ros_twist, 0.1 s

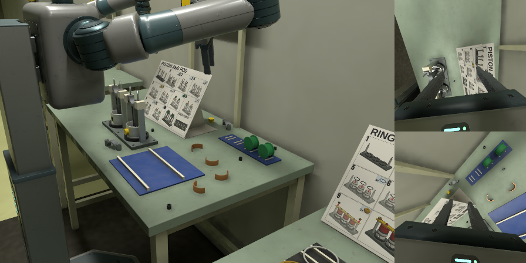R 573 -45 324, 31 24 -92, -72 -57 -39, 46. L 501 380 329, 0 0 -100, 100 3 0, 100. Base. Camera -222 -1139 604, 52 77 -38, 83 -56 1

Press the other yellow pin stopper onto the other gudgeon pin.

right_twist: {linear: {x: 0.016, y: -0.040, z: -0.117}, angular: {x: 0.28, y: 0.10, z: -0.23}}
right_gripper: {position: 0.046}
left_twist: {linear: {x: 0.000, y: 0.000, z: 0.000}, angular: {x: 0.00, y: 0.00, z: 0.00}}
left_gripper: {position: 0.100}
cmd_vel: {linear: {x: 0.000, y: 0.000}, angular: {z: 0.00}}
